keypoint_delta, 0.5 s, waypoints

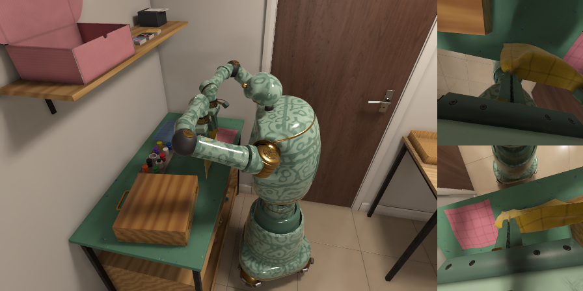R -31 724 1139, 14 99 -3, -25 1 -97, 3. L -68 725 989, 15 99 -3, 23 -1 97, 3. Base. Camera 1750, -1 60 80, 100 2 0

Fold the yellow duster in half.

R491506504501501504498501495 L491505503498501495500501504 B500500500
